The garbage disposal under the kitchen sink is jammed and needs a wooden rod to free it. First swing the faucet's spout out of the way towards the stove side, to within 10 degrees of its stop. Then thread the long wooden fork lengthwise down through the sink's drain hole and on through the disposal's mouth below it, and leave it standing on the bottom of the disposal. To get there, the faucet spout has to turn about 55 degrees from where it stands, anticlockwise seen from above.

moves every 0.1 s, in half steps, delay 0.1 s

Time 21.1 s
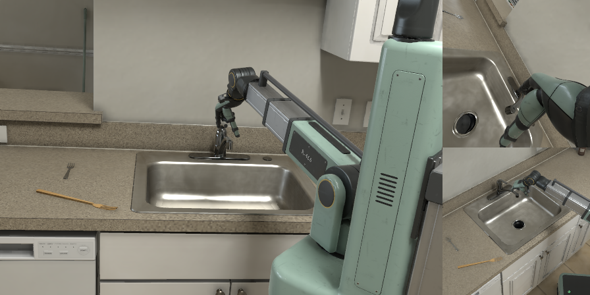C519 R513627666522597513447501585072t515488623i516605624m506544574r490540566e530580615

R483580537
R520564528
R555542519
R575524511
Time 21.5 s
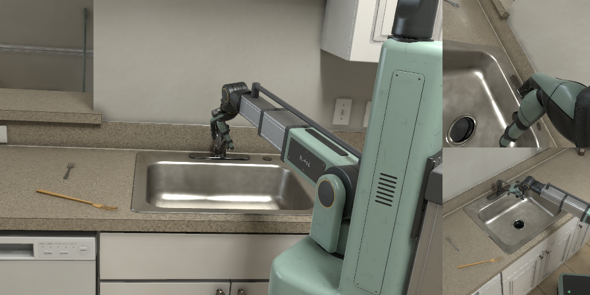C519 R512640672522597513448500585072t515488623i516605624m506544574r490540566e527591621

R583510510
R587504511
R587500517
R586500521i499500500
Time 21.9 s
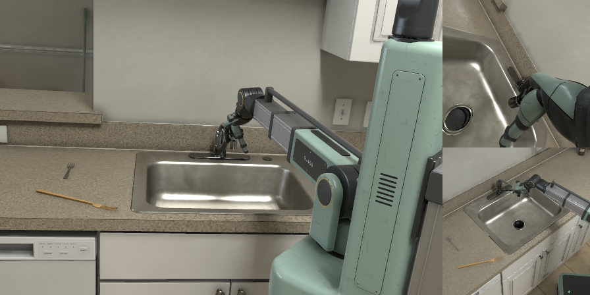C519 R525642674522597513448500585072t515488623i516606624m506544574r490540566e538594622

R585498529
R583498535i498499500
R579498542i498499500
R574500549
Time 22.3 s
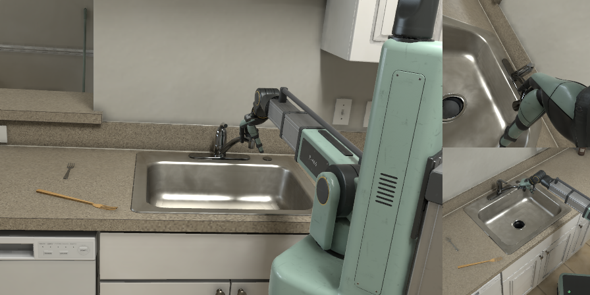C519 R539642679522597513447500585072t515488623i516606624m506544574r490540566e550594625

R570500554i498500500
R565498556
R554498552
R542498544
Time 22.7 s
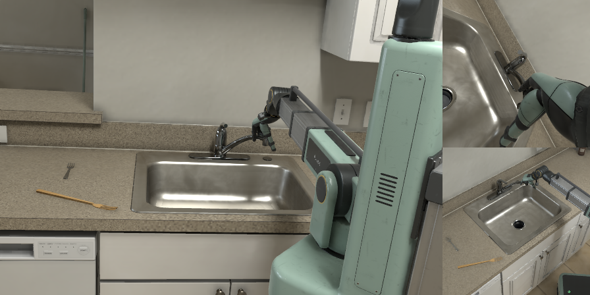C519 R550642687522597513447500585072t515488623i516605624m506544574r490540566e559594633

R526498528
hold
hold
hold
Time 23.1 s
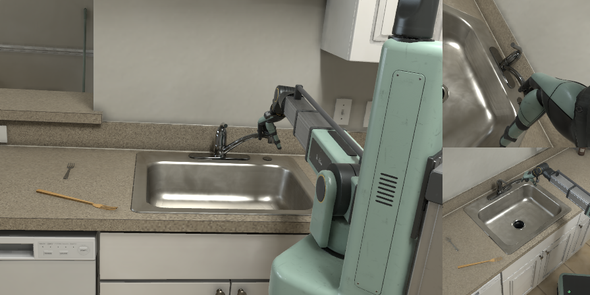C519 R555642692522597513447500585072t515488623i515605624m506544574r490540566e564594639

hold
R489492483
R477486462i498501499
R462476432500494500500i500501500
R454472408500486500500t500502501i501499501
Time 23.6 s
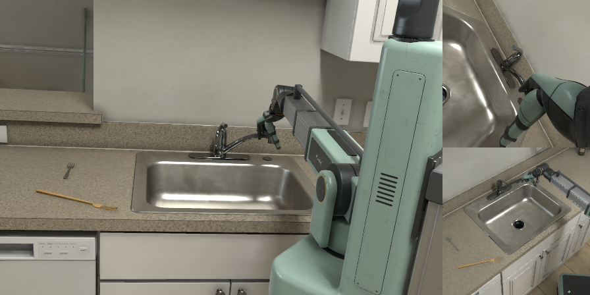C519 R553641689522597513448500585071t515488623i514604624m506544574r490540566e563593637

R445468390500474500500t500505501i501497501
R442470380499466502500t500508501i501492501
R439472377497458501500t500510501i500491501
R436474379497454501500t500512501i500491500
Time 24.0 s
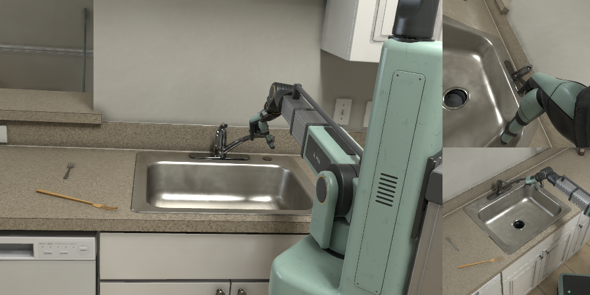C519 R544636671520597517436500577062t515493624i515597626m506544574r490540566e559589622

R426486394498452499500
R418498413498452499500
R410510431496450501500t500501497i500498493
R405518444496450501500t500503494i500494489
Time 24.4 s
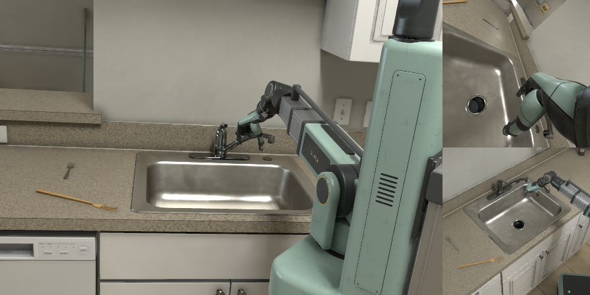C519 R532634654516597521418501557048t515504625i515589626m506544574r490540566e555587608

R402522452497450501500t500508488i501492485
R402524453497450501500t500511484i501491487
R401524455497450501500t500510487i501491492
R403524456497450501500t501508492i500496496
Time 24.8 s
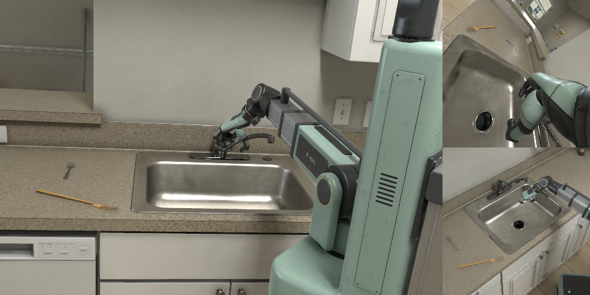C519 R516638646510597523405502532032t516514611i516578609m506544574r490540566e547590605

R401524455497450501500t500503497i500497499
R401524455497450501500t500503499i500497500
R403526456497450501500t500501500i500498500
R403526456497452501500t501507499i501493498m500500498r500500498
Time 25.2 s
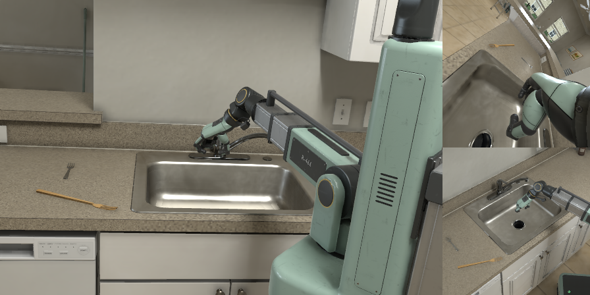C519 R500642638503597524400502504024t516519606i516573608m506544574r490540566e537593606

R403524456497452501500t501501500i500499500m501500500r500500499
R403524456497452501500t500503499i500496499m500500499
R403524456497450501500t500498500i499503501m500500501r500500501
R403524456497450501500
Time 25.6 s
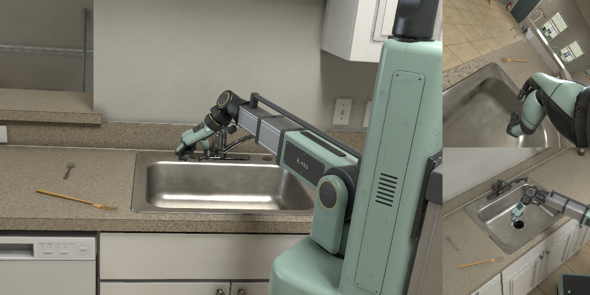C519 R484646631496597523403502477019t517523606i517569607m506544573r490540565e525596607

R403524456498450499500
R403524456498452499500
R403524456497452501500
R403524456497452501500
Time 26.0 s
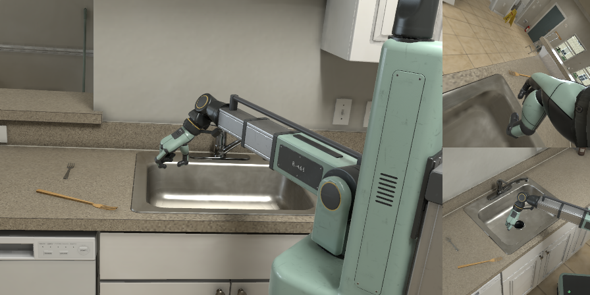C519 R468650624491597520413502451022t517521606i517572607m506544574r490540566e510599609

R403524456497450501500
R401524455498450499500
R401524455498450499500
R403524456497452501500
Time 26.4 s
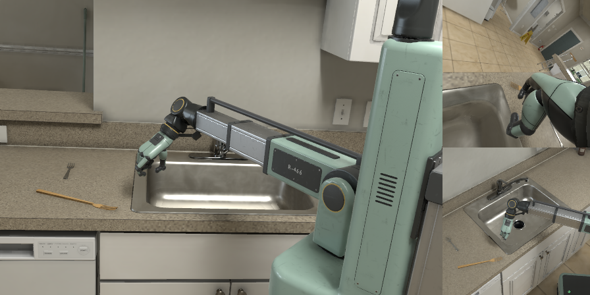C519 R452654616485598516430501428022t517521606i517572607m506544574r490540566e493603610

R403524456496452501500
R403526456497452501500
R401530455498458499500
R405538457498464499500
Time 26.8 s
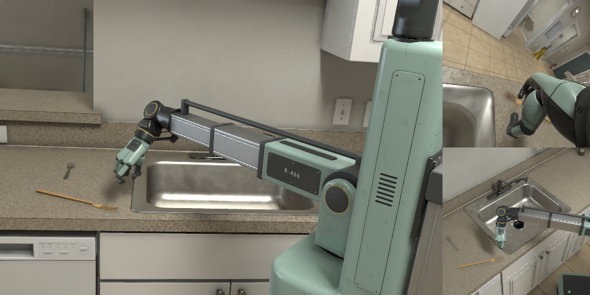C519 R435658609482598510453500412022t517521606i517572607m506544574r490540566e474607611

R413544459498476499500
R421550464
R438544472
R454534480
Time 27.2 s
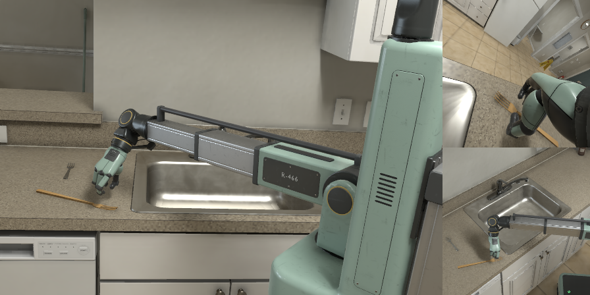C519 R421666602481598507465500406022t517521606i517572607m506544574r490540566e457613609

R473522486
hold
hold
hold
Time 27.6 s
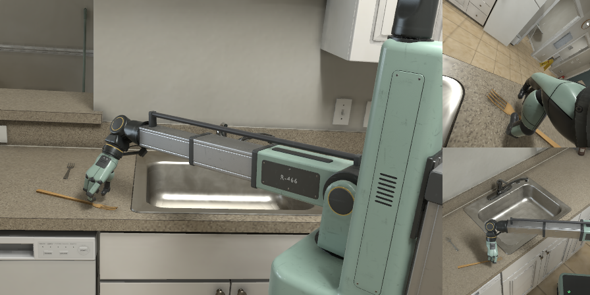C519 R416670600481598507465500406022t517521606i517572607m506544574r490540566e451617607

hold
hold
hold
R501496503
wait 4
R502500501
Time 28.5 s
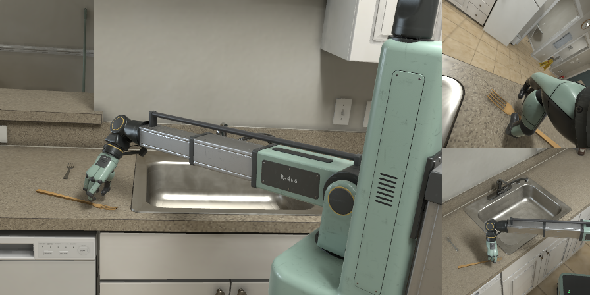C519 R416669600481598507465500406022t517521606i517572607m506544574r490540566e451617607

R504504501500498500500
R504508501
R506508500
R506508500
R506508500
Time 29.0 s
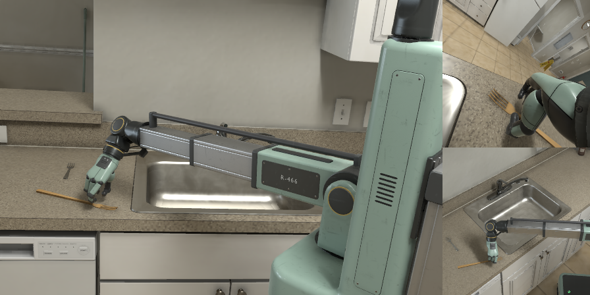C519 R417670600481598507465500406022t517521606i517572607m506544574r490540566e452618607

R504510499
R504510499502498501500
R504510499
R504510499
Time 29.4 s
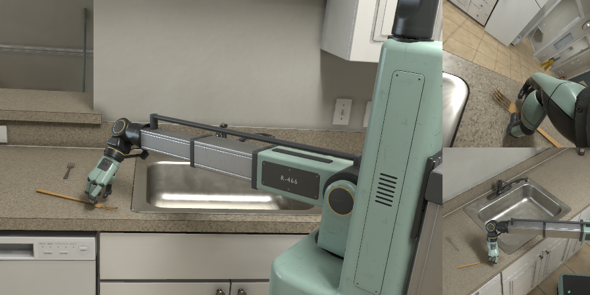C519 R418672600481598507466500406022t517521606i517572607m506544574r490540566e452619607

R502510501
R502512501
R500512500
R500512500
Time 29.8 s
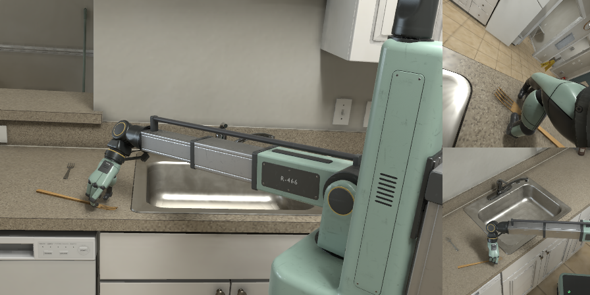C519 R418674600480598508466501406022t517521606i517572607m506544574r490540566e453621607

R500510500
R500510500
R500510500
R500510500
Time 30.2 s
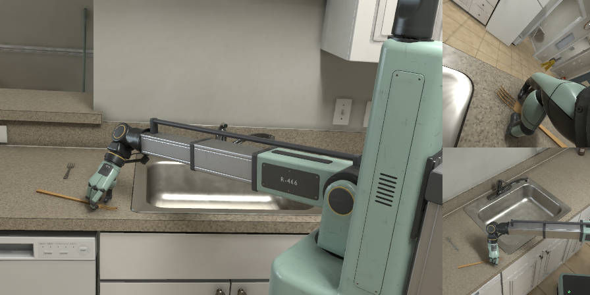C519 R418676600480598508466501406022t517521606i517572607m506544574r490540566e453623607

R500498500
R501498503
Ri500501502
hold
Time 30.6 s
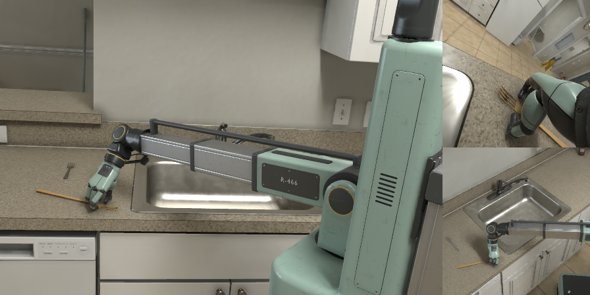C519 R418676599480598507466500406022t517521606i517572607m506544574r490540566e453623607

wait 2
R500498500
Rt500501500i500498500
Rt500505500i500495500
hold
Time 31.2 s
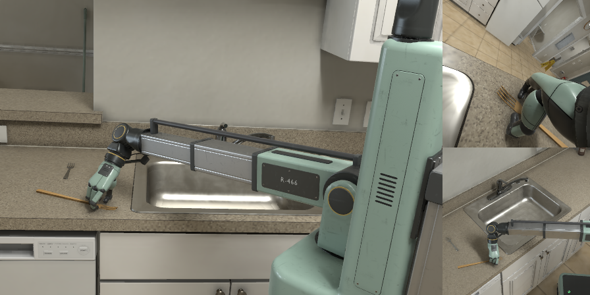C519 R418676600480598507466500406021t517522606i517572608m506544574r490540566e453623607

Ri501495500
Rt501502500i501495500
Ri501495500
Rt500502500i500495500
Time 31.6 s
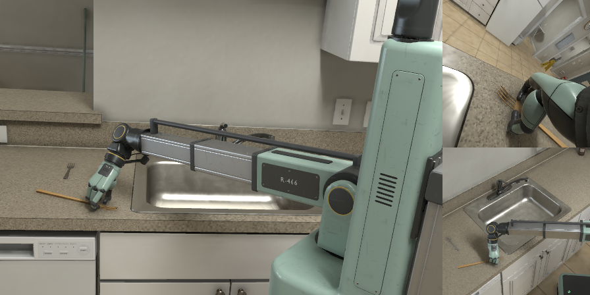C519 R418676600480598508466501406013t517527606i518565608m506544574r490540566e453623607

Rt500503500i500495500
Rt500504500i500495500
Rt500499500i500499499
Rt501509496i502491494m500500499r500500498
Rt502518491i504483488m500500497r500500497
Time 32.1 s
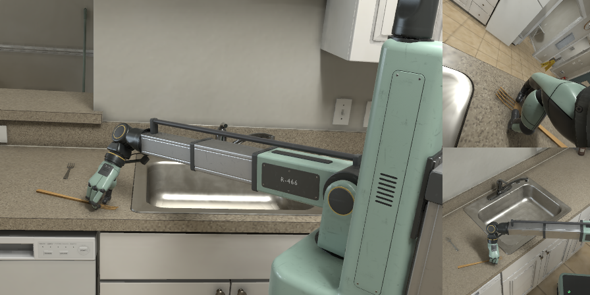C519 R418676600480598508466501406009t517528607i518561609m506544574r490540566e453623607

Rt503525487i505478485
Rm500500497r500500497
Rt503526485i506476484m500500497r500500497
Rm500500497
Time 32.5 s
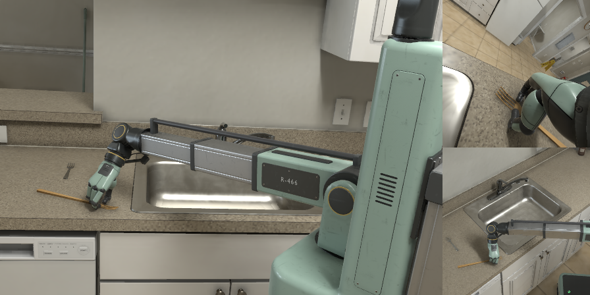C519 R418676600480598508466501406008t518530607i518562608m506544571r490540563e453623607

Ri506475483m500500497r500500497
hold
Rt503525484m500500497r500501497
R499496502498504499500
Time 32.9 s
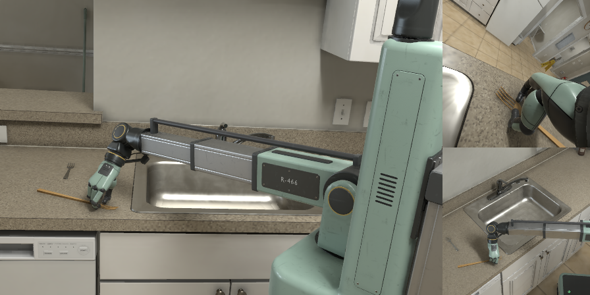C519 R418676600480598508466501406008t518530607i518562609m506544567r490540559e453622607

R499486502495510496500
R499474504493520491500i506475482m500501497r500501498
R501460504490528486500
R501450504489536483500
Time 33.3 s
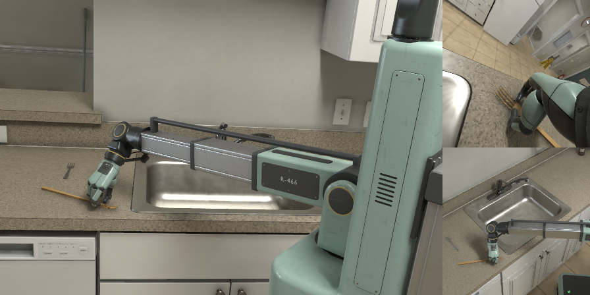C519 R418674600483598507462499408008t519530608i518561609m506544565r490542557e453621607

R501442504488540481500
R501438504488542481500
R500438506486542480500
R500440506485542482500
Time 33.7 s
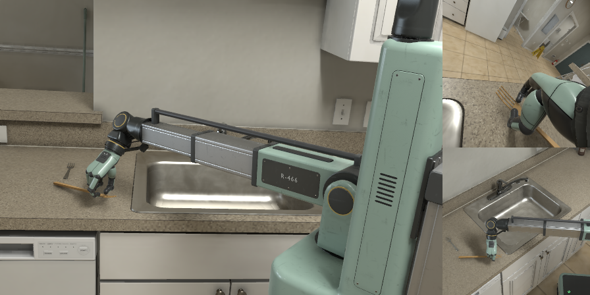C519 R419666600494600503443499418008t519530608i518561609m506545563r490542556e453614607

R501438509482542483500
R502438511481542483500t501526482r500501500
R502438511480542485500
R504436514478542484500
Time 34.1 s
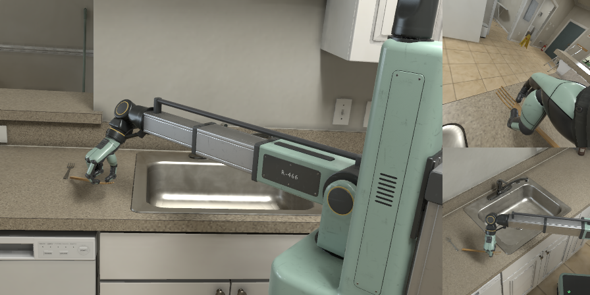C519 R419656601504600493425498434008t519530608i518561609m506545563r490542556e454606609

R504438514477542486500
R505438516477542486500
R507438517477542488500
R509438518474542489500
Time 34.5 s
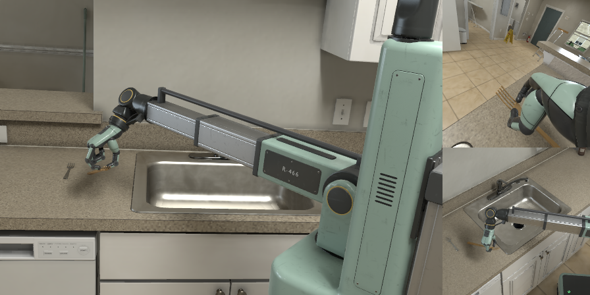C519 R420645603509597479411499454008t519530608i518561609m506545563r490543556e456598612

R510438520474540491500
R511438523473540493500
R513440524470540494500
R514442526470540496500
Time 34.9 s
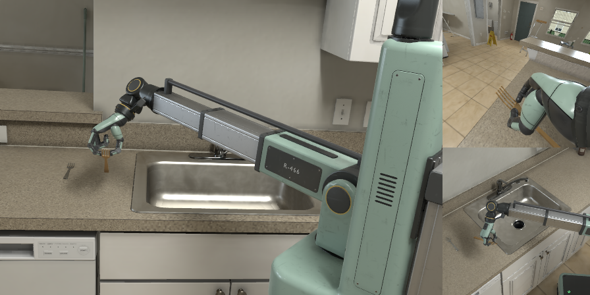C519 R421635605508593463403499476008t519530608i518561609m506545563r490543556e461592616

R516444527469540498500
R519446530468538500500
R521448531468538500500
R526452536468538502500
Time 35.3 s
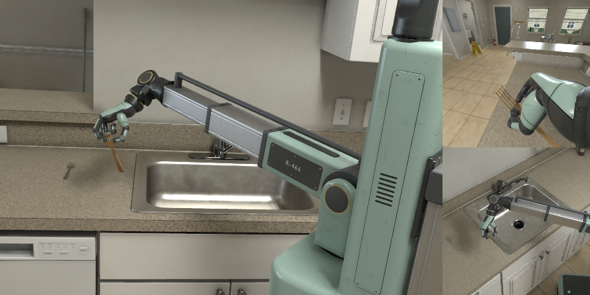C519 R423626609499585447400499499008t519530608i518561609m506545563r490543556e468588621

R527456537467536503500
R532458541466536505500t500525481i505476483
R536462544466534507500
R542464550463534510500
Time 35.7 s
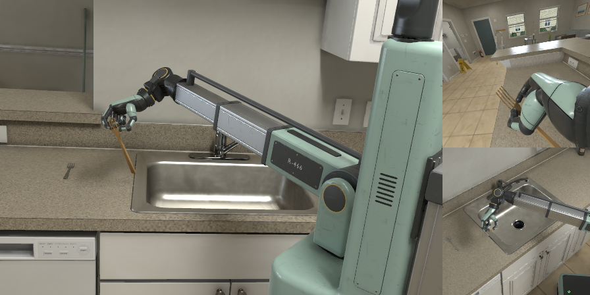C519 R427618614486573433402499520008t519530608i518561609m506545563r490543556e477586626

R547468554462532512500
R557470562461530514500
R567474570463528515500
R581478579463524517500i505474481
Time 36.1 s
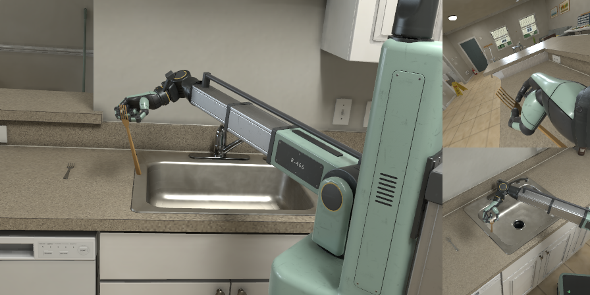C519 R434612623468556424408499538007t518531608i519562610m506545563r490543556e490589632

R593484587464520517500
R605496589469518517500
R616512582476516515500
R622530570483518511500
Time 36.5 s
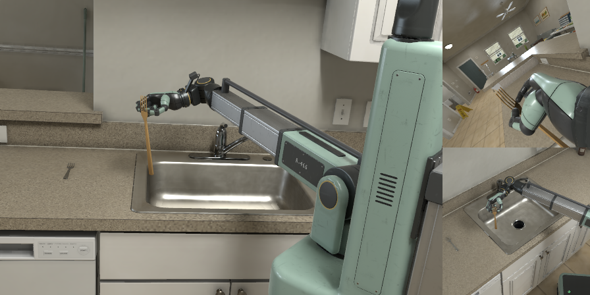C519 R448608636454537419413500550007t517531607i518563610m506545563r490543556e507594642

R627544556490518505500
R627554548495520502500
R627560544498520499500
R627562542500522500500
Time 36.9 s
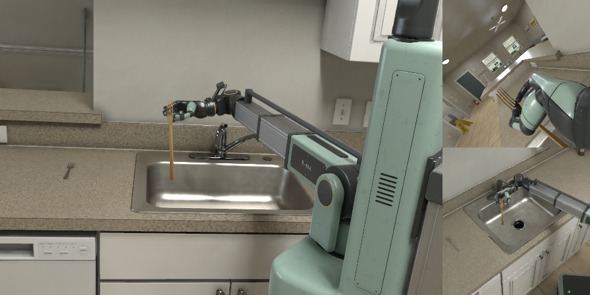C519 R468614647444528422419500558007t517531607i518563610m506545563r490543556e527603647

R626562539500522500500
R626562539500520500500
R624564539500520500500
R612572537500518500500
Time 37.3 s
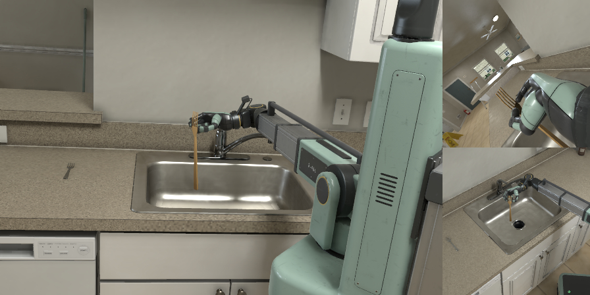C519 R488624654434528430427500568007t517531607i518563610m506545563r490543556e547613647

R591582529500516500500
R563592520
R537600510
R515594505t502523483i506474479
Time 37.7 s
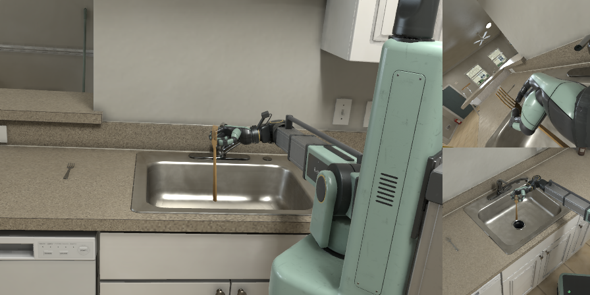C519 R504637659428527436433500575007t517531607i518563610m506545563r490543556e563624647

R504576501
R500550500
R500528500
hold
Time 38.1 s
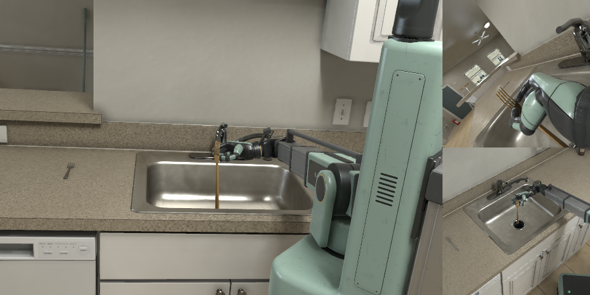C519 R506651660428527436434500575007t517531607i518563610m506545563r490543556e564636647

hold
hold
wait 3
R496498499
hold
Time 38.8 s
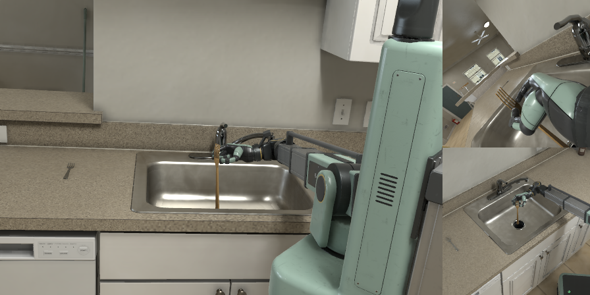C519 R506652660428527436434500575007t517531607i518563610m506545563r490543556e564637648

hold
hold
hold
R504520499498502499500
R508546501497502501500
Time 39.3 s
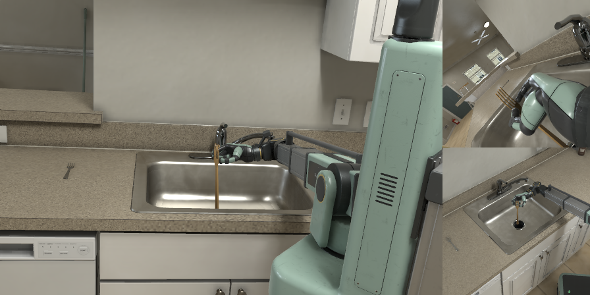C519 R506652660428527436434500575007t517531607i518563610m506545563r490543556e564637647

R510576501
R508598501
R504612501
R500620500
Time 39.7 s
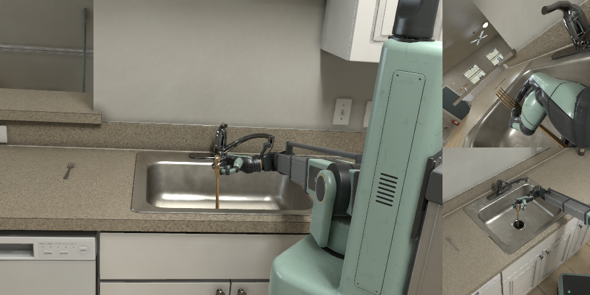C519 R508665660427526437434500576007t517531607i518563610m506545563r490543556e565646648

R499618497
R497610497
R495590496
R495566496
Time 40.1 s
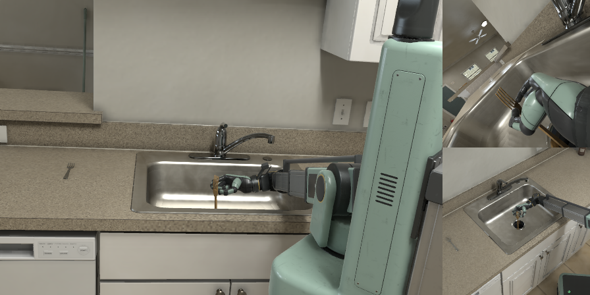C519 R507684659427526437434500576007t517531607i518563610m506545563r490543556e566663648

R497540497
hold
hold
hold
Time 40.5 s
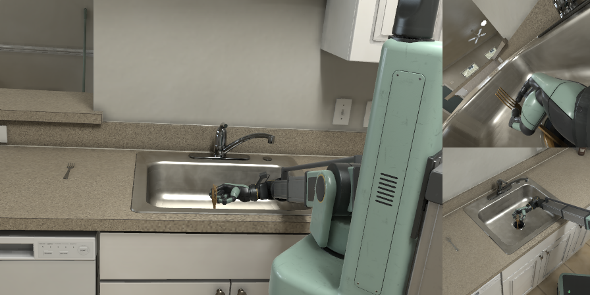C519 R507691659427526437434500576007t517531607i518563610m506545563r490543556e565671648

hold
R498500499
R498502499
R498504499
R500506500
R500506500
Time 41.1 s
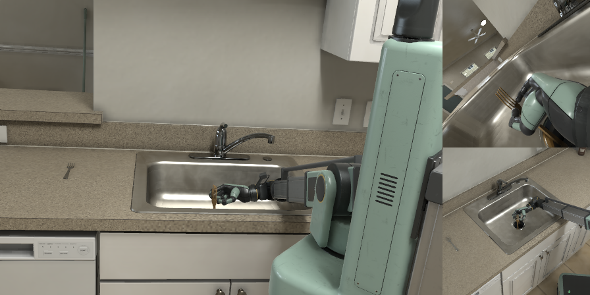C519 R507691659427526437434500576007t517531607i518563610m506545563r490543556e565671648

R500508500
hold
R498504499
hold
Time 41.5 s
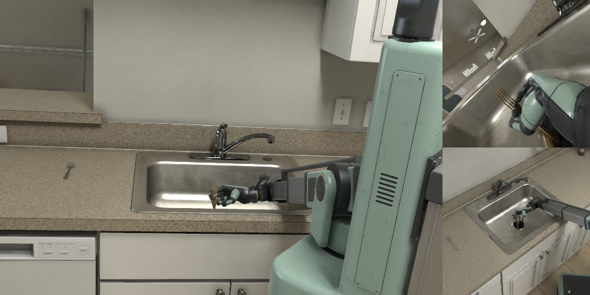C519 R507692659427526437434500576007t517531607i518563610m506545563r490543556e565672648

hold
R495502496501500498500
R491502495501500496500t501518489i504479485
Rt500507497i501492496
R495502496t500499500i499500500
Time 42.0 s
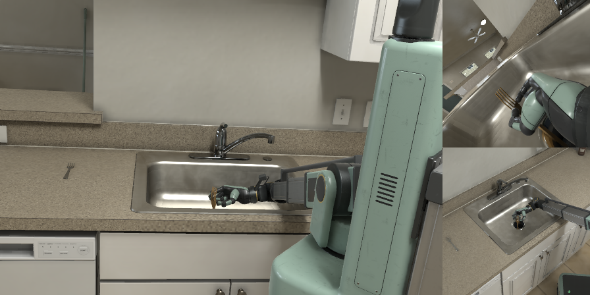C519 R506693658427527437434500576007t517531607i518562610m506545563r490543556e564672648

Ri499501500
Rt500499499i500502500
Ri500502500
Rt500497500i500504500
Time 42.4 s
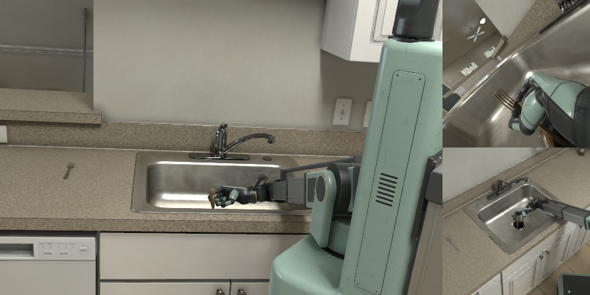C519 R506693658428528437434501576009t517530607i517563610m506545563r490543556e564672647

Rt499494501i499507499m500499503r500499503
Rt499492500i499508498m500499507r500499505
Rt499495499i499505498m500498507r500499505
Rt500498499m500500506r500499505
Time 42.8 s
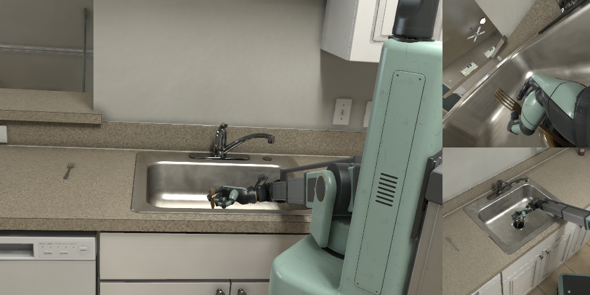C519 R506693658428528437434501576017t517524608i517570609m506544566r490542558e564672647

Ri500500499m500500505r500499505
R501496503t500498500i500501500r500499504
R509488510i500502500r500499503
R521474518m500500501
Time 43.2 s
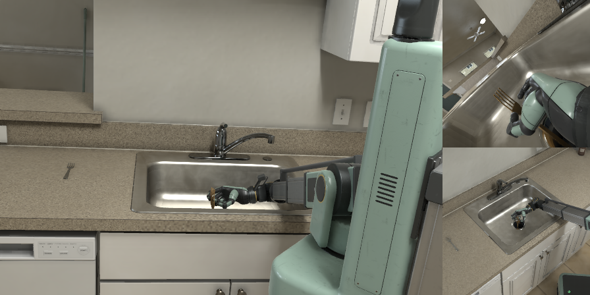C519 R506693658428528437434501576021t517522607i517572608m506543573r490541565e564672647

R526448522t499496500i499504500
R528424518t500499500i500501500
R522398510t500496501i500504500
R516384501t500498500i500502500
